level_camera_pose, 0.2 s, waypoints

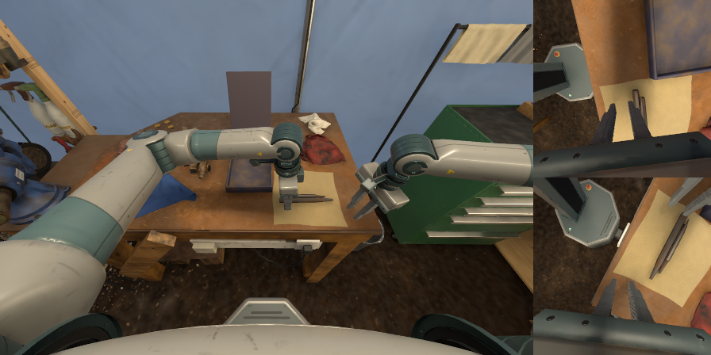R 285 528 299, -9 100 5, -32 -7 95, 28. L 69 532 334, 9 100 0, 0 0 100, 28. Base. Head 0 50. Camera 639, 0 77 64, 100 0 0
R571632325491600505468493595028 L517633333509600500500500600028 B500500500 E500500

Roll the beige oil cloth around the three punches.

R567634323488599502489497599028 L513633330511599499501500600028 E501500
